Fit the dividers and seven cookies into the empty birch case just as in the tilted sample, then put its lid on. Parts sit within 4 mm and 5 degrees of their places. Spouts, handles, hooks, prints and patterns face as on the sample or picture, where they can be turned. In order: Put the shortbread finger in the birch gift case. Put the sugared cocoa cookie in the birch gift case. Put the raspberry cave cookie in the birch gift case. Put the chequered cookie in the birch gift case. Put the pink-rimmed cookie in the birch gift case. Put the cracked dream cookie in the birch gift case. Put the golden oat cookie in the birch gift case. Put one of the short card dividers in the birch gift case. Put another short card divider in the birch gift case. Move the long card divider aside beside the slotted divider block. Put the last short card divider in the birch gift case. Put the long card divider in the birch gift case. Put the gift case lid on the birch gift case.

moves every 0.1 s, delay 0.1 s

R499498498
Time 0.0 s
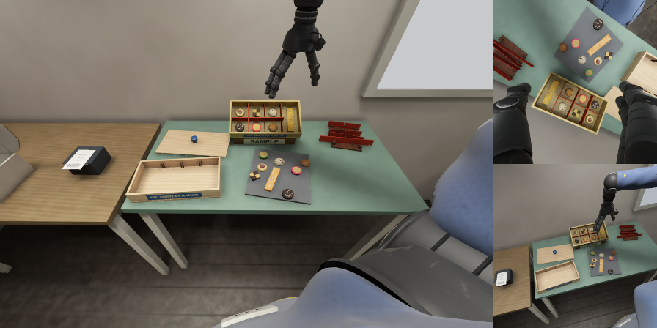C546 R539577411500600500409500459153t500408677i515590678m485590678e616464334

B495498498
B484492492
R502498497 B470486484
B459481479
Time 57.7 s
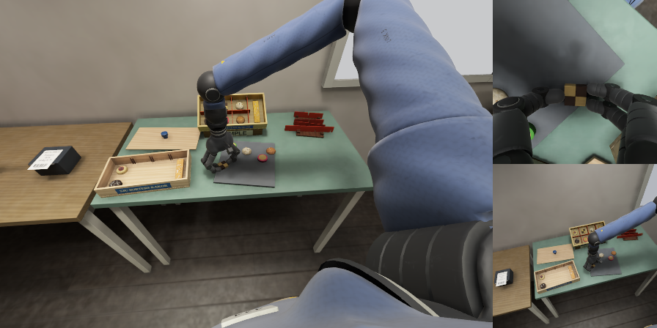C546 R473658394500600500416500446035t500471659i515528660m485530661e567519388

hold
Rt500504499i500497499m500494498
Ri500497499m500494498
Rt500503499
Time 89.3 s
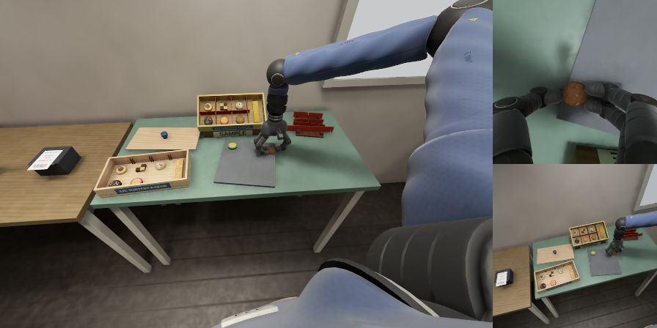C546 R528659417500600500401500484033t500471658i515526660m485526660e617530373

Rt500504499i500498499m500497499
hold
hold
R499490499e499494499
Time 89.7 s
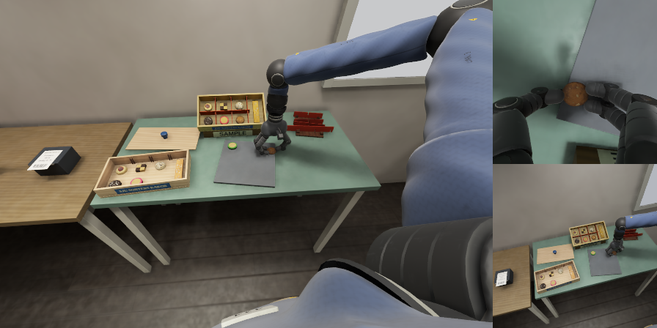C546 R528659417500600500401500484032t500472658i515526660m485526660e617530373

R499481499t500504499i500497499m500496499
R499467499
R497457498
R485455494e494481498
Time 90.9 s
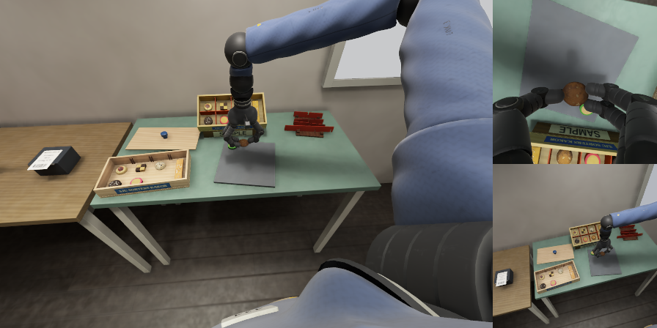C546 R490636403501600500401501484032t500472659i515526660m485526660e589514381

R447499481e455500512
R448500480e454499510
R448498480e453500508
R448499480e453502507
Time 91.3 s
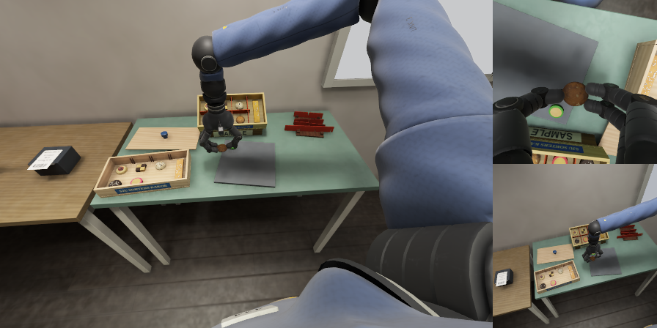C546 R468637396501600500401501484032t500472659i515526660m485526660e569513385

R448499480e453502505
R447499480e451503504
R448499480501501501500e452504502
R447499480e451504500
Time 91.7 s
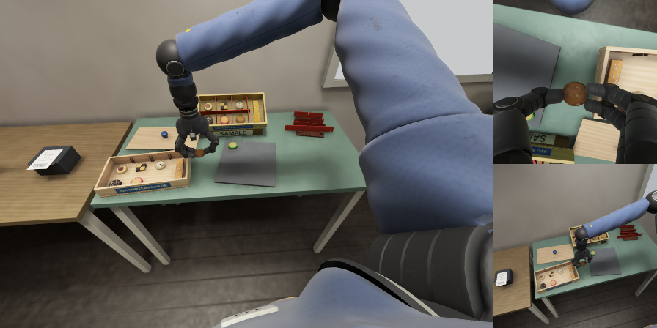C546 R447637388501600500401501485032t500472659i515526660m485526660e548513387

R448500480e450505498
R448499480e450504496
R448499480
R449499480
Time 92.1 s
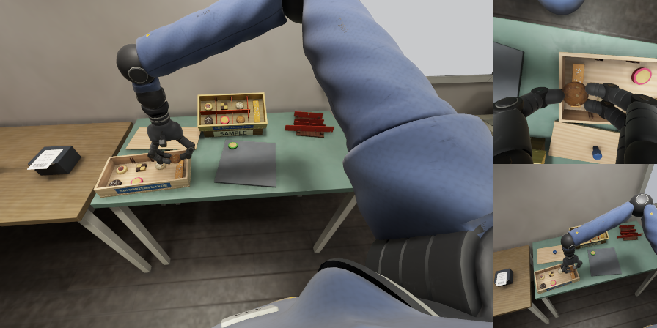C546 R425637380500600500401500485032t500472659i515526660m485526660e526514385

R454499482
R464499486e466503492
R476499490
R488498495
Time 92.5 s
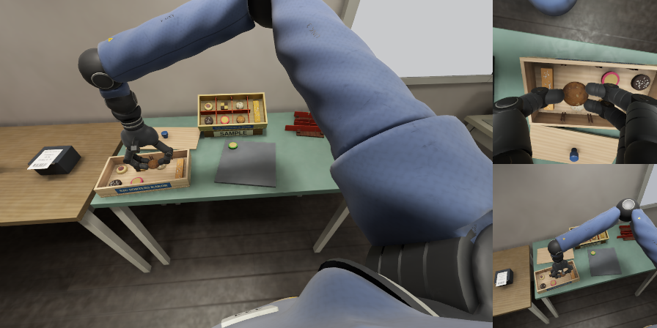C546 R410637375500600500401501485032t500472659i515526660m485526660e512515382

hold
R500499499
hold
hold
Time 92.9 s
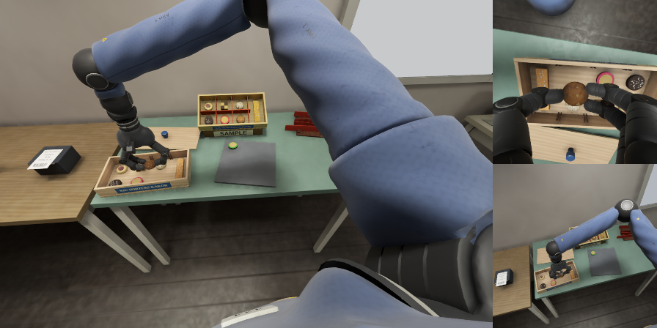C546 R408637375500600500401500485032t500472659i515526660m485526660e511515382

hold
R500507498
R501517498
R501529498
R500536499500499500500
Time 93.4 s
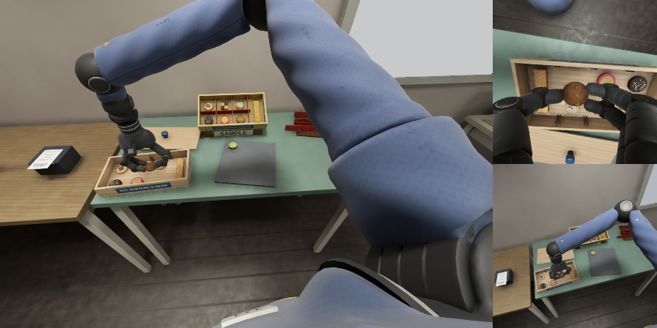C546 R409642374500600500401500485032t500472659i515526660m485526660e510520383

R500534498e493523504
R500528498e492518502
R500519498
R500513499
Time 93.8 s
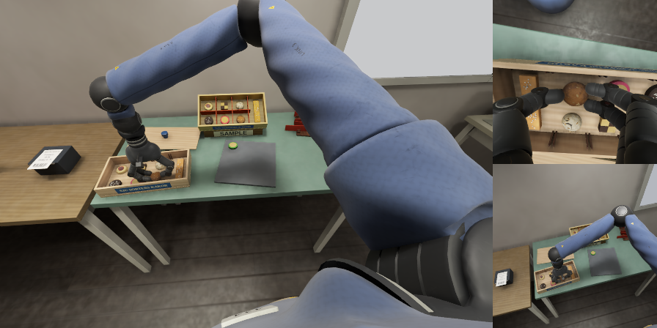C546 R409656374500600500401500484032t500472659i515526660m485526660e508528384

R500505500
R499501499
hold
hold
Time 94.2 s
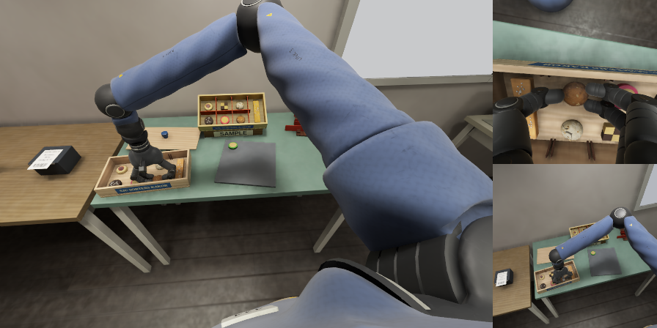C546 R409659374500600500401500484032t500472659i515526660m485526660e507529385

R500498499t500504499i500497499m500496498
Rt500501500i500499500m500499500
Rt500499500i500501500m500501500
Rt500498500i500502500m500502500
Rt500497500i500503500m500503500
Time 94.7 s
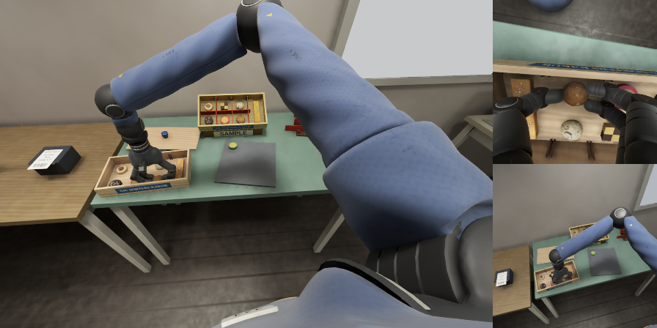C546 R409658374500600500401500484033t500471659i515526660m485527660e508529385

hold
Ri500502500m500502500
hold
R500497499
R500489499
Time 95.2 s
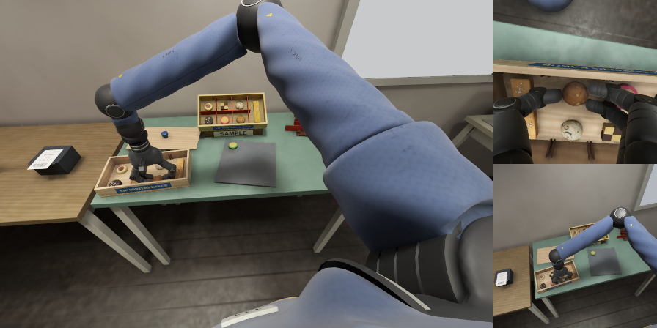C546 R409658374500600500401500484039t500468659i515529660m485529660e508529385

R498477499
R494463500
R489454501e494473491
R481454502
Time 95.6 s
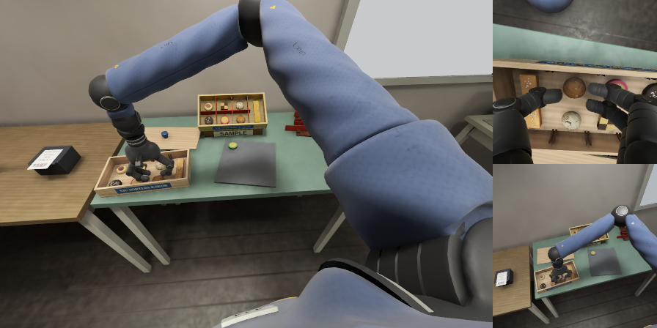C546 R408648375500600500401500484039t500468659i515529660m485530660e508521383

R475457503
R477467504
R484477503
R492488500
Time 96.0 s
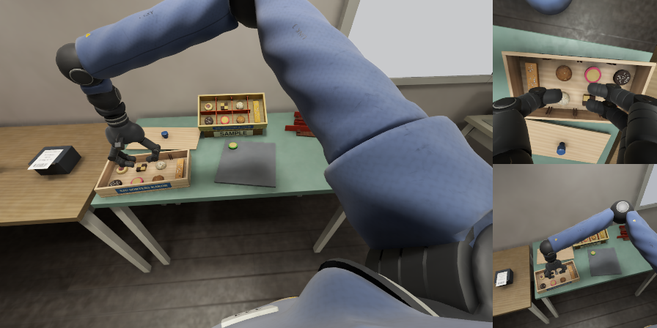C546 R399632377500600500401500484039t500468659i515529660m485530660e503514379

R497494499
hold
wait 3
R500500498
hold
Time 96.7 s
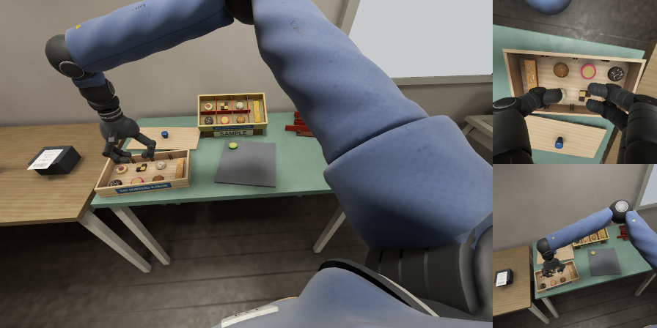C546 R398630377500600500401500484039t500468659i515529660m485530660e502513378

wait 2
Rt500498502i500503502m500502502
Rt500487512i500516512m500515512
Rt500464520i500538519m500537519
Rt500452516i500547516m500547516
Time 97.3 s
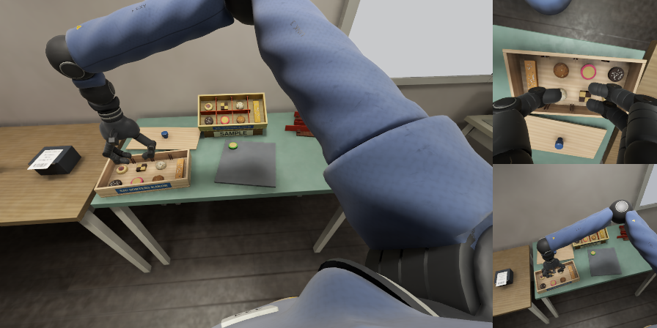C546 R398630377500600500401500484054t500461666i515538668m485538667e502513378

Rt500458507i500541507m500541507
hold
Rt500486497i500514498m500514498
Rt500493498m500508499
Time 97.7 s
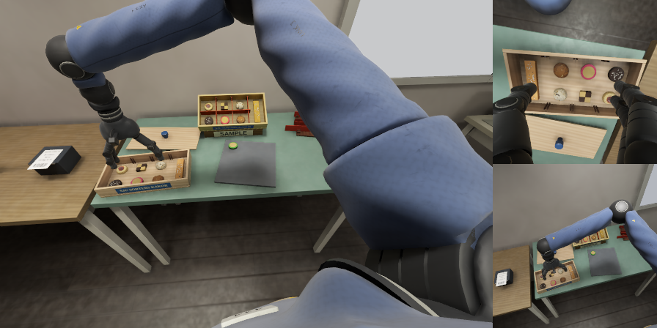C546 R398630377500600500401500484148t500414678i515585679m485584679e502513378

hold
hold
R508499502500499500500t500511500i500492500m500491500
R518500506500497500500t500513500i500488500m500488500e515498505
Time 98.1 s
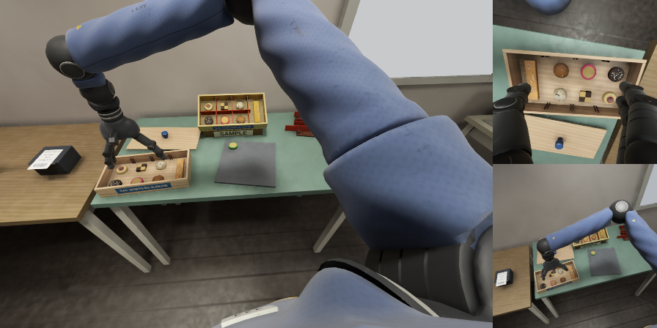C546 R398630377500600500401500484153t500409676i515590678m485591678e503513379

R532500511500495500500t500512500i500488500m500489500e528496508
R543500515500493500500t500508499i500489499m500490499e539496511
R549500517500492500500t500506500i500489500m500490500e546498512
R550499518500491500500t500506500i500489500m500490500e547497510
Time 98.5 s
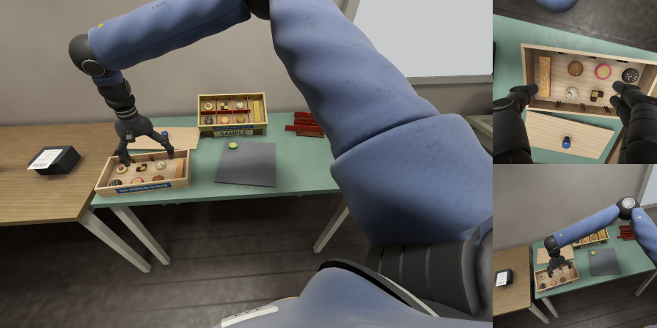C546 R413631382500600500403500476129t500424677i515574678m485575678e519511383

R551500518500491500500t500506500i500488500m500489500e549498509
R552500519499491500500t500506500i500488500m500489500e549499507
R551501518499491500500t500507500i500488500m500489500e548500505
R551501518500491500500t500508500i500488500m500489500e547500503
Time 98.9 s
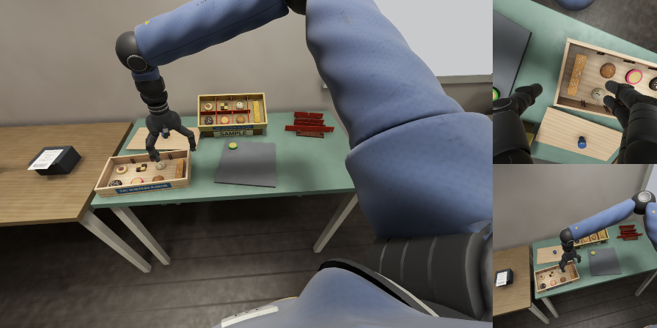C546 R434631390499600499407498463108t500431677i515560678m485562678e540509385

R551500519500491500500t500508500i500488500m500489500e546499501
R551500519500492499500t500508500i500488500m500489500
R551500518500492499500t500509500i500488500m500488500
R551500518500491500500t500509500i500488500m500488500
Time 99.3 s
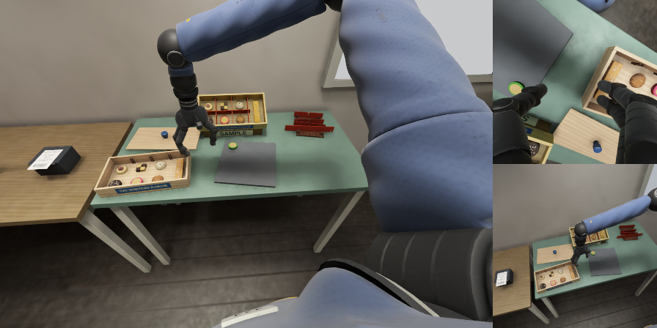C546 R456632398498600499412498452086t500440677i515547678m485550678e561509385

R552500518499491500500t500509500i500488500m500488500e546502495
R552500519499491500500t500511500i500488500m500488500e544501493
R551500519500491500500t500512500i500488500m500487500e542502492
R551500518500491500500t500512500i500488500m500487500e542504491
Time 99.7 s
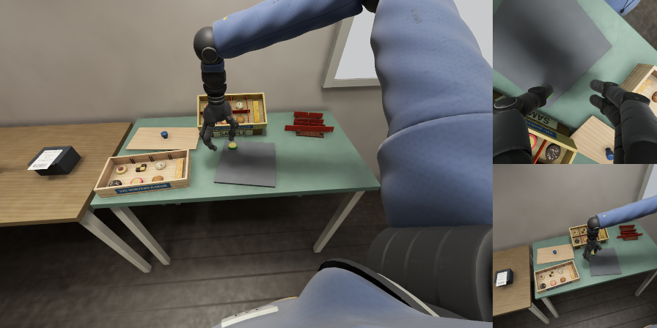C546 R477633406497600498420497440060t500452677i515533678m485536679e581509382

R552500518500491499500t500512500i500488500m500487500e541505490
R552500518500492499500t500512500i500489500m500487500e539505489
R551500518500492500500t500513500i500494500m500494500e538505488
R551500519500491500500t500513500i500496500m500494500e536505488
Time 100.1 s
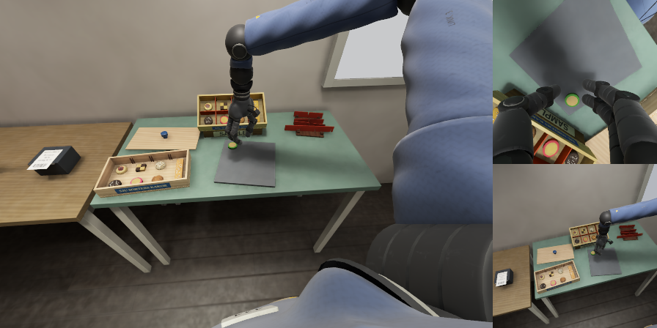C546 R499633414498600498428497431031t500467677i515519678m485521679e598510376

R551499519500491500500t500513500e533506488
R550500519500491499500t500502499i500497499m500496499e531507488
R551500519500491499500t500503500i500499500m500499500e531507487
R551500519500491499500t500503500e527507488
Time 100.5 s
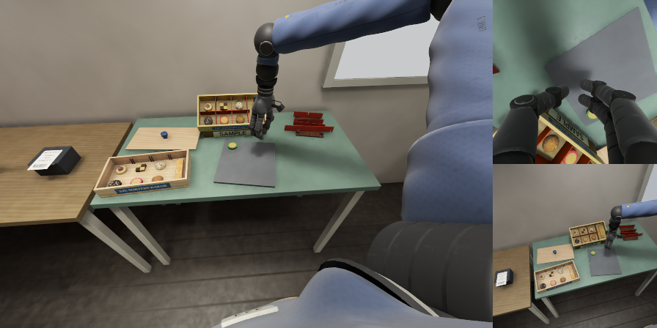C546 R521634423497600497438496422016t500478677i515516678m485517678e612512370

R550500521500491499500i500501500m500501500e523505489
R548500525500491500500e522514492
R546499528500491500500e520520495
R546501530500492499500e512516498
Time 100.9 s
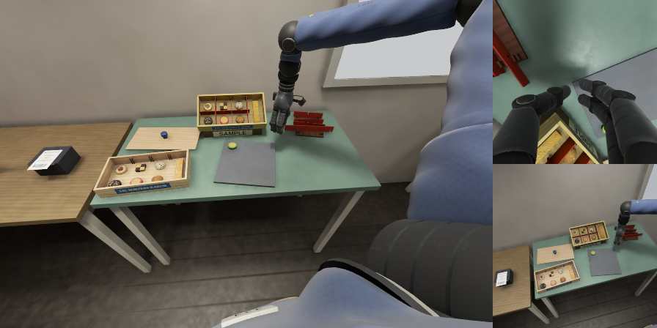C546 R542635433497600496449495414013t500482677i515517678m485517678e623517366

R542500534500492499500e502507501
R539500537500491499500e493504506
R534499540500491499500e486501509
R532500543500491499500e480500512
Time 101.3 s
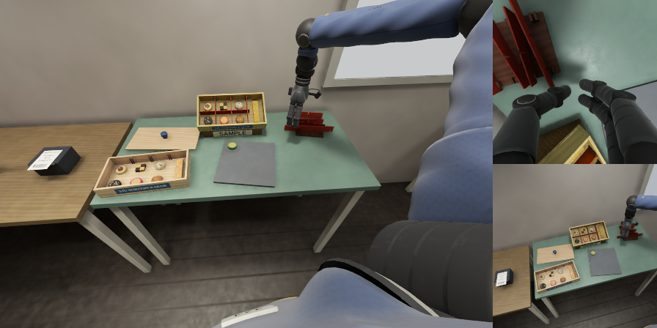C546 R560636448498600494460494408013t500482677i515517678m485517678e621519367

R529500545501491500500e474501516
R528499547501491499500e468506520
R528499547501491499500e467517523
R526500547501491499500e461522526
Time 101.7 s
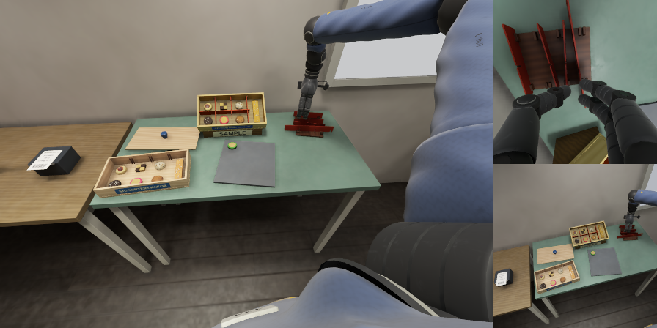C546 R573636467498600493473493404013t500482677i515517678m485517678e610521374

R525502544501492499500e455520526
R522503540501492499500e449520526
R516502530501494499500
R509502520501496499500
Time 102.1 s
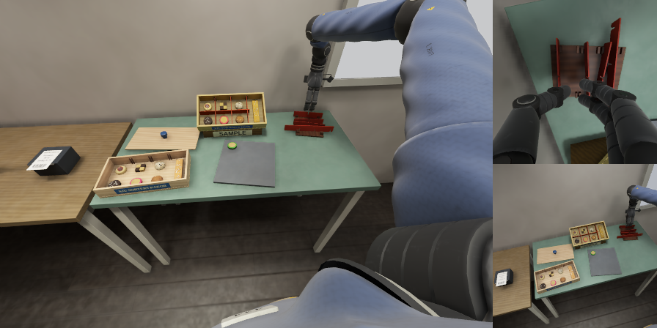C546 R584638485499600492484492402013t500482677i515517678m485517678e593527383

R504500509
hold
R499498498501500500500
R498498498
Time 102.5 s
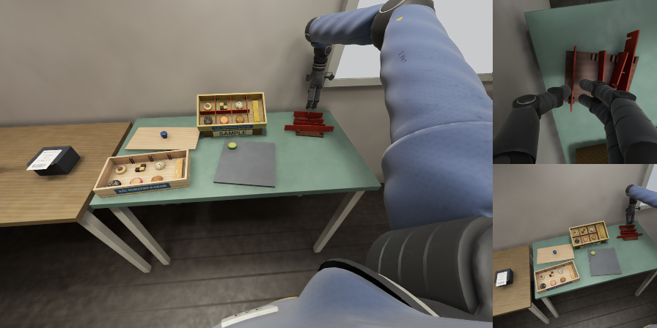C546 R586639488499600493486493401013t500482677i515517678m485517678e590529384

R499500498
R500507498
R502515497
R502518497
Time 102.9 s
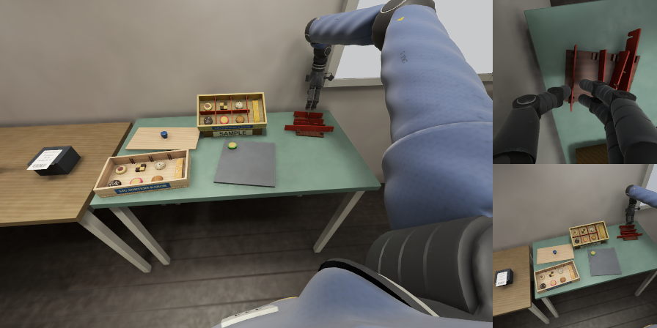C546 R586641489499600493486493401013t500482677i515517678m485517678e591531385

R501518497
R500514497e495520505
R500510498e495522505
R500505498
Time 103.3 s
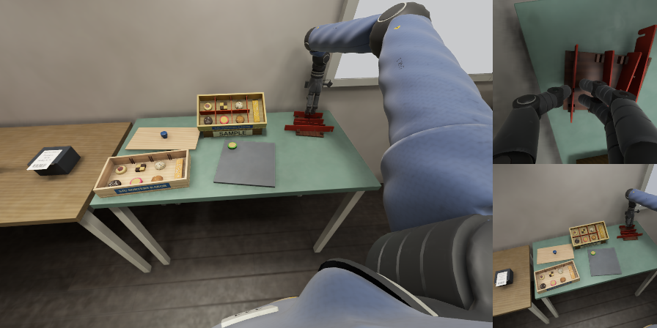C546 R586648488499600493486493401013t500482677i515517678m485517678e592536385

hold
hold
hold
hold
hold
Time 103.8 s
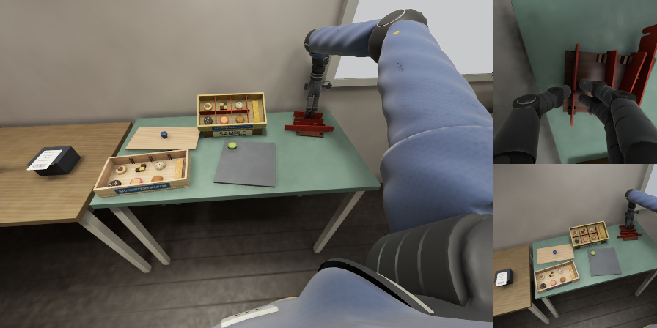C546 R586650488499600493486493401013t500482677i515517678m485517678e592537385

R500498497
R500497497
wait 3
Rt500505500i500495500m500495500
hold
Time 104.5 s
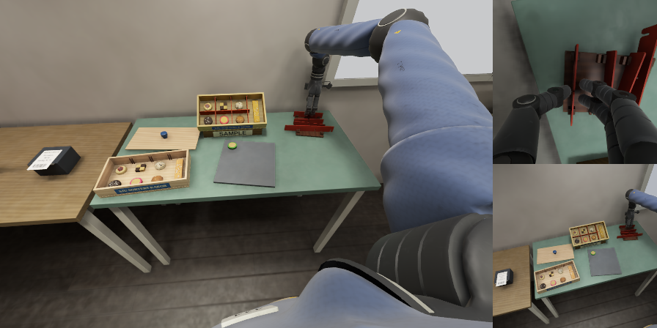C546 R587649488499600493486493401013t500482677i515517678m485517678e592537385

Rt500505500m500495500
Rt500505500i500495500m500494500
Rt500505500i500495500m500495500
Rt500505500i500495500m500495500
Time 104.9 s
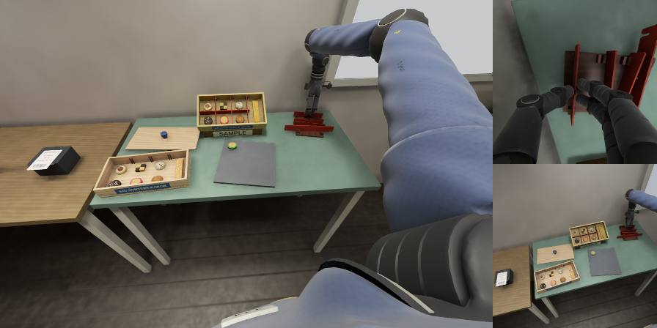C546 R587649488499600493486493401001t500488677i515512678m485511678e592537385

Rt500504498i500498499m500497499
Rt500509496i500494497m500494497
Rt500514493i500490495m500490495
Rt500515493i500489495m500489495
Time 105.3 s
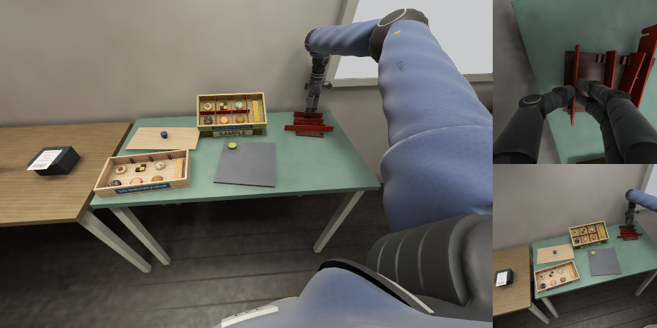C546 R587649488499600493486493401000t500489677i515510678m485510678e592537385

Rt500515493i500489495m500488495
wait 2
R499493497
R499486497
R500475497
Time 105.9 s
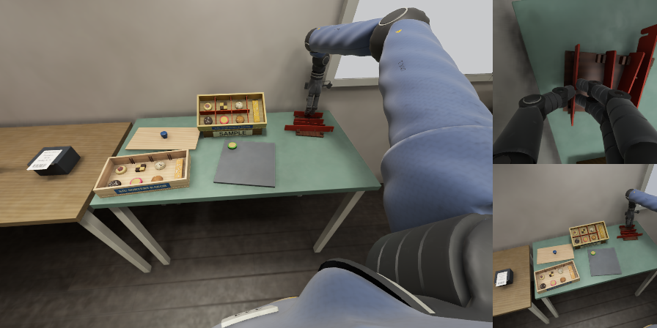C546 R586647488499600493486493401000t500490677i515510678m485509678e593535384

R498467495
R492466482
R485470467500501500500
R480481455500503500500
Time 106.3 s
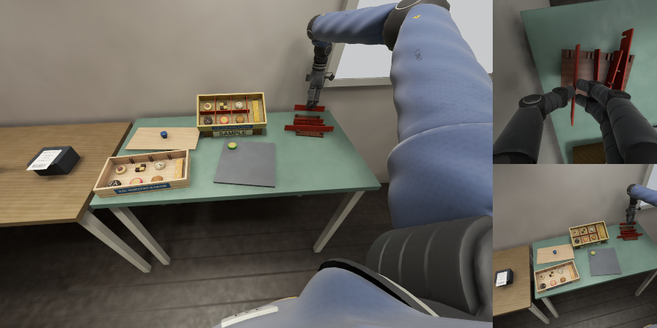C546 R584635482500600494486494401000t500490677i515510678m485509678e602526379

R476492449499505500500e539491479
R474499447499507500500e535496481
R473500447499508500500
R474500447499509500500
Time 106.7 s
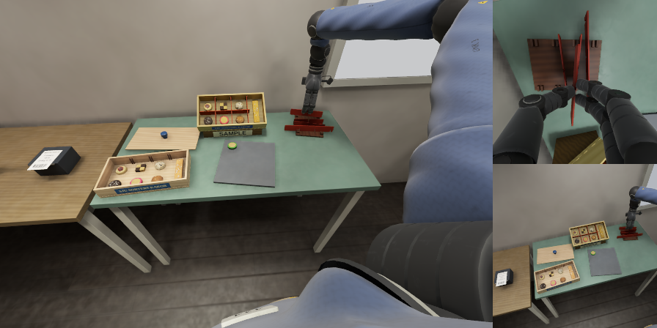C546 R573633462500600495477495403000t500490677i515510678m485509678e619523370

R473500446499509501500
R472500448498509501500
R469499450498509501500e513504492
R464499454499509500500e506502496
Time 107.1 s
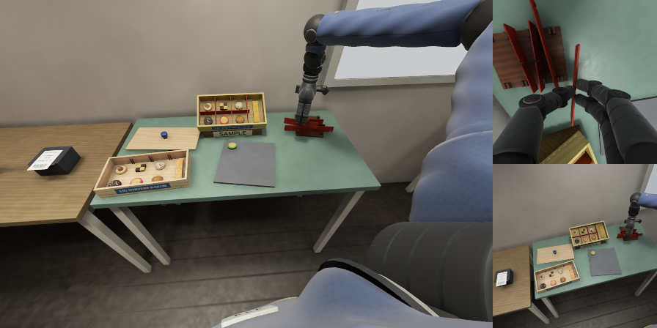C546 R561633441499600494465494407000t500490677i515510678m485509678e629524363

R460499456499509500500e501502500
R456500459498509500500e494501505
R454500464498509501500e487499509
R450500470499509501500e481497512
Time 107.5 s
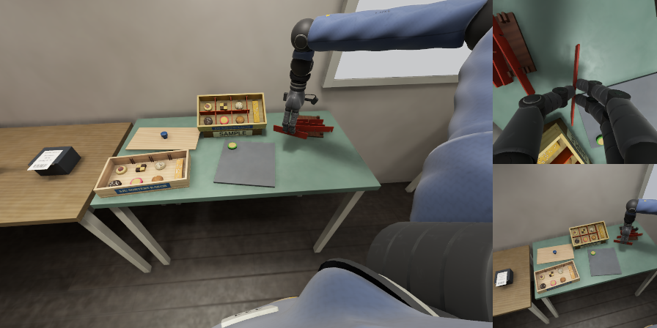C546 R543634424499600494453494412000t500490677i515510678m485509678e628524364

R447499474499509500500
R445499478499509500500
R444499481499509501500
R444499484499509501500e464498519
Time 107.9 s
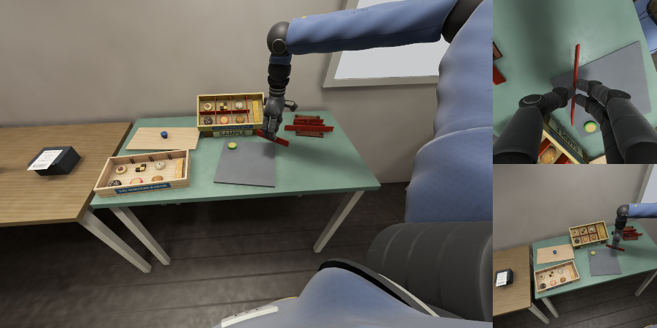C546 R521633415498600494442494419000t500490677i515510678m485509678e616522372

R445499485500509500500e461496519
R444499485500509500500e460497518
R444499484500509501500e460498516
R444499484500509501500
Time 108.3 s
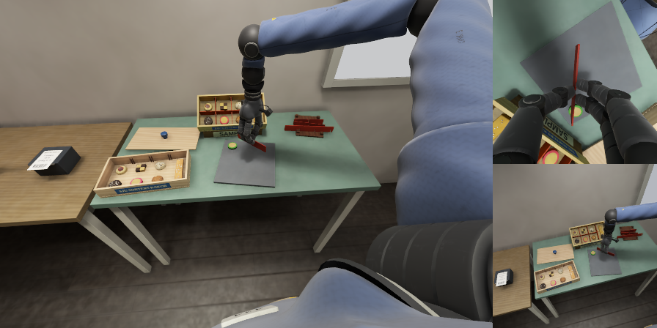C546 R498634410498600494432494427000t500490677i515510678m485509678e598519379

R445498485500508501500
R444499485499508501500
R444499485499509500500e455500512
R444499484500509500500
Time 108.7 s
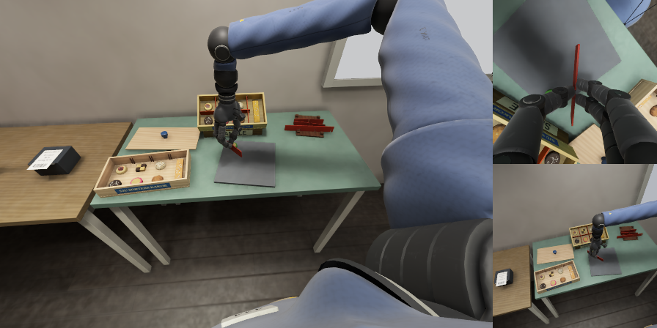C546 R475634404497600493423493436000t500490677i515510678m485509678e579519385

R445498484500509500500
R445499485500509501500e454506508
R444499485500509501500e453504506
R444499484500509501500e449495501
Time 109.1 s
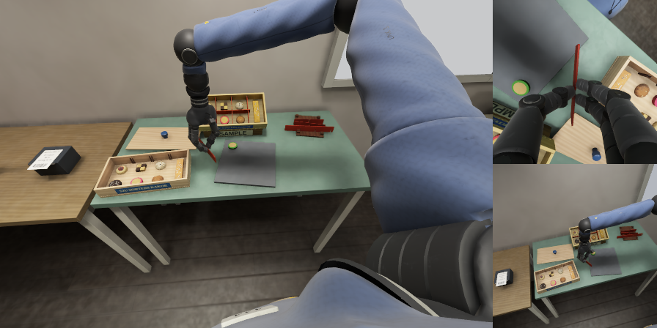C546 R451634398496600493415493447000t500490677i515510678m485509678e558520389

R445498484500508501500e448488497
R444497485501508500500e447492496
R445498485501509500500e451504498
R446500485500509501500e452509497
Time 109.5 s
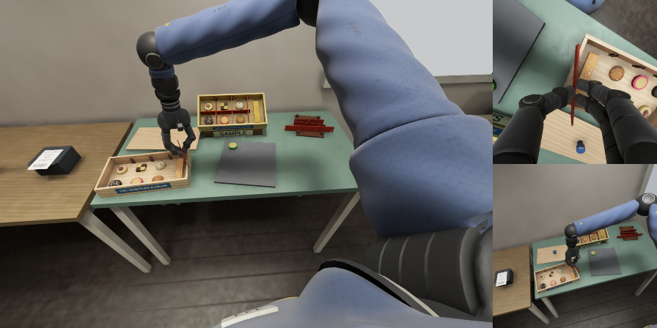C546 R428634392496600494409494458000t500490677i515510678m485509678e536516387

R445499485500509501500e452509495
R445499485500509501500e450509493
R444499484500509500500
R444499484500508500500
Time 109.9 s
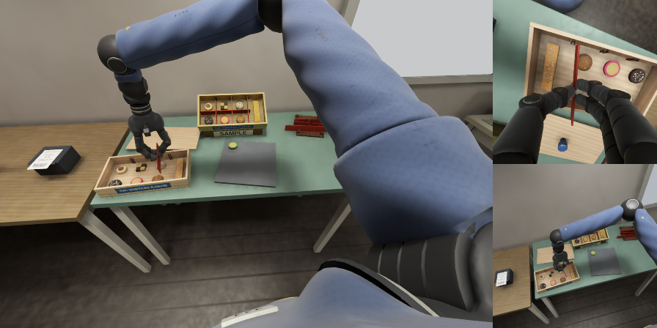C546 R405634387495600494405493471000t500490677i515510678m485509678e514519384

R445499484501508501500
R448501485501508501500e453510485
R453503487501508501500e457511485
R464504490500506501500e467510488
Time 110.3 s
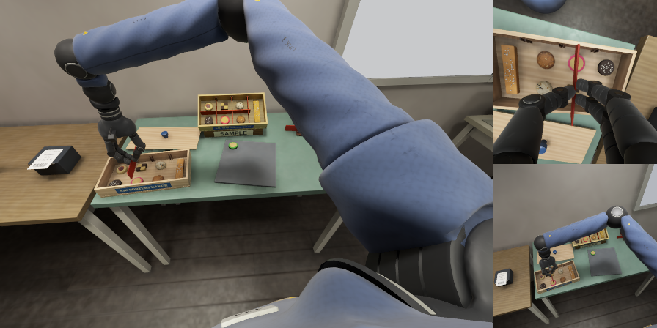C546 R384635381494600494402493482000t500490677i515510678m485509678e494523378

R478505493500504501500
R490503497
hold
hold
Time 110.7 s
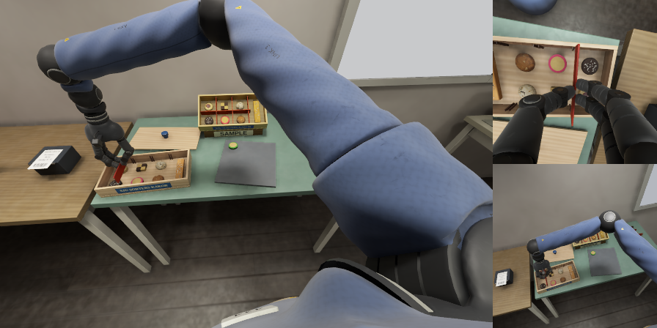C546 R378637380494600494401493485000t500490677i515510678m485509678e489525376

R500499498
hold
hold
hold
R500500499
